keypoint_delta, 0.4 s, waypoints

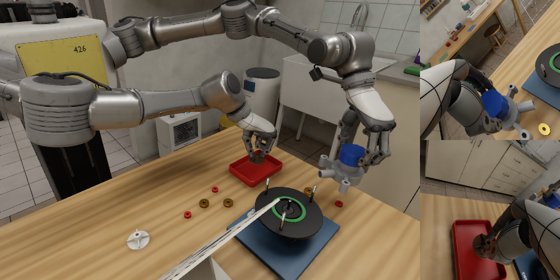R 139 416 586, 0 100 0, 100 0 0, 2, tips 17 39 134, 17 65 135, 7 49 68, -11 47 60. L 334 325 463, 0 100 0, -34 0 94, 47, tips 13 -16 134, 27 -79 136, 7 -80 136, -11 -47 60. Base. Camera 477, 0 53 85, 100 0 0

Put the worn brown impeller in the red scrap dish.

R500508500504500500496500500t502519493i503483493m500500501r500499500 L500500500505500487495500514t500470493i497515497m499515496r500500500 B500500500
